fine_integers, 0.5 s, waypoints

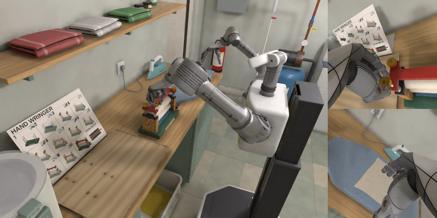R 412 -533 1106, 0 0 -100, 100 0 0, 104, tips 9 -10 133, 25 112 135, 7 113 135, -11 113 131. L 569 103 1087, 0 0 -100, -90 -43 -1, 19, tips 16 -33 134, 26 -68 135, 6 -69 135, -12 -47 60. Base. Camera 164 1111 1747, 28 -79 -54, -93 -35 3
41207,-53343,110611,-22199,-22203,20,10370,876,-995,13308,2490,11223,13493,654,11267,13535,-1139,11306,13135,56867,10344,108710,-26548,16704,-37,1922,1568,-3291,13387,2574,-6769,13509,604,-6897,13522,-1158,-4713,6006,0,0,0

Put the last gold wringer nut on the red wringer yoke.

41197,-53397,110577,-22205,-22207,9,10370,877,-993,13308,2491,11221,13493,655,11266,13535,-1140,11305,13136,57456,10485,108562,-26555,16699,-40,444,1468,-4991,12887,2440,-5980,13222,585,-5884,13137,-1161,-4720,6008,-2,-22,-2
